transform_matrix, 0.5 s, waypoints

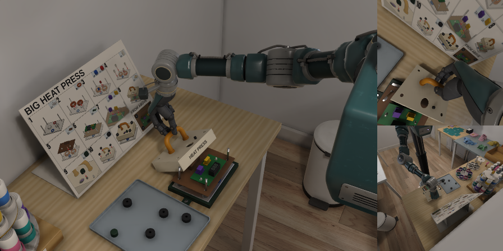R 601 -234 101, -53 7 -84, 84 -11 -54, 10, tips 15 34 124, 24 59 125, 6 59 125, -10 40 61, -21 40 55. Base. Camera 72 631 1024, 35 -66 -66, -88 -47 -1
matrix: 0.132 0.836 -0.533 0.601 0.991 -0.111 0.072 -0.234 0.001 -0.538 -0.843 0.101; gripper: 0.010; thumb: 0.015 0.034 0.124; index: 0.024 0.059 0.125; middle: 0.006 0.059 0.125; ring: -0.010 0.040 0.061; little: -0.021 0.040 0.055
base: 0.000 0.000 0.000

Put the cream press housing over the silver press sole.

matrix: 0.132 0.838 -0.529 0.605 0.991 -0.115 0.065 -0.232 -0.006 -0.533 -0.846 0.126; gripper: 0.000; thumb: 0.019 0.062 0.112; index: 0.021 0.045 0.119; middle: 0.006 0.045 0.118; ring: -0.010 0.041 0.057; little: -0.021 0.041 0.052
base: 0.000 0.001 0.001
